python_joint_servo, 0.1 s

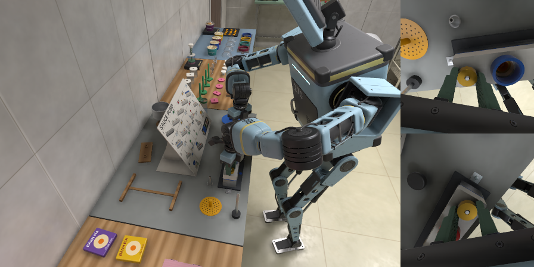R joints 81 31 -80 122 -112 98 151, 350 -94 96, -1 0 -100, -90 -44 1, 31. L joints 117 37 -119 108 89 -65 -150, 445 180 97, 0 0 -100, -64 -77 0, 31. Torso joints 469. Base. Camera 630 904 916, -7 -76 -64, -99 11 -3
right.servo_j([1.406, 0.544, -1.397, 2.128, -1.961, 1.709, 2.640])
right.gripper.move(0.031)
left.servo_j([2.041, 0.642, -2.084, 1.891, 1.556, -1.134, -2.616])
left.gripper.move(0.031)
torso.move(0.469)
base.move(0.000, 0.000, 0.000)

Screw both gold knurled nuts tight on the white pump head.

right.servo_j([1.375, 0.536, -1.362, 2.123, -1.974, 1.743, 2.888])
right.gripper.move(0.046)
left.servo_j([2.036, 0.645, -2.077, 1.891, 1.553, -1.139, -2.764])
left.gripper.move(0.046)
